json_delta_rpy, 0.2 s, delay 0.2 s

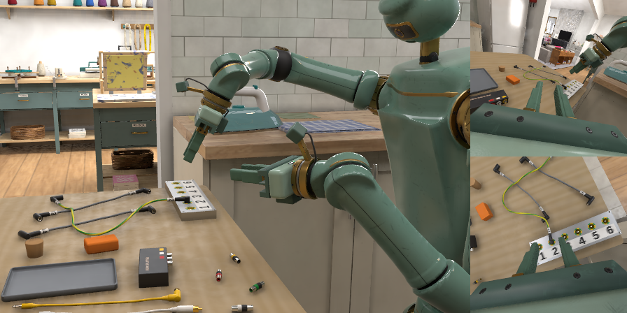R 661 -137 936, 45 -1 -89, -2 -100 0, 40. L 570 136 959, 73 -68 -8, -68 -73 6, 24. Camera 687 1070 1192, -11 -97 -21, -99 11 1

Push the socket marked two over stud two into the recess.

{"done": true}
